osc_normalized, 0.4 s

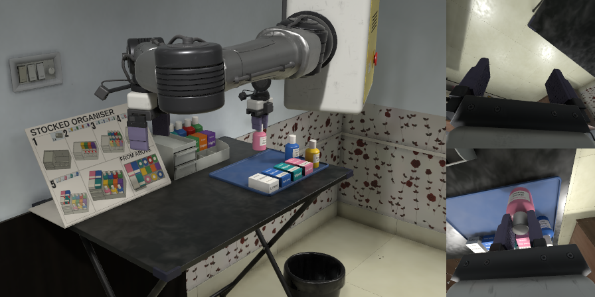R 326 -541 880, 0 0 -100, -39 -92 0, 24. L 330 342 1109, 0 0 -100, 0 -100 0, 94. Base. Camera -176 1343 1467, 31 -89 -33, -95 -32 -1

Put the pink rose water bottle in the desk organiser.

[0.396, 0.333, 0.202, 0.000, 0.000, 0.000, 0.59, 0.000, 0.000, 0.000, 0.000, 0.000, 0.000, -1.00, 0.000, 0.000, 0.000]
